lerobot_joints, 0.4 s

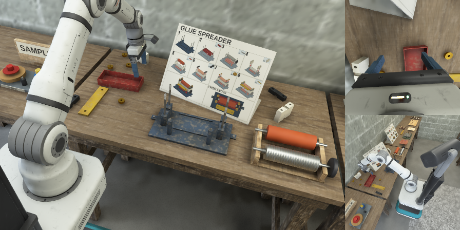R joints 0 45 82 -9 52 -88, 692 -31 77, 1 -12 -99, -100 -5 -1, 104. Torso joints 487. Base. Camera -335 -435 794, 72 17 -67, 28 -96 6
{"j1.pos": 0.4, "j2.pos": 45.2, "j3.pos": 81.9, "j4.pos": -8.7, "j5.pos": 52.3, "j6.pos": -88.0, "grip.pos": 95, "t1.pos": 487.3, "forward.pos": 0.0, "left.pos": 0.0, "turn_left.pos": 0.0}

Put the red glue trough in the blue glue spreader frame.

{"j1.pos": -2.6, "j2.pos": 41.8, "j3.pos": 90.7, "j4.pos": -9.4, "j5.pos": 47.6, "j6.pos": -84.0, "grip.pos": 95, "t1.pos": 487.3, "forward.pos": 0.0, "left.pos": 0.0, "turn_left.pos": 0.0}
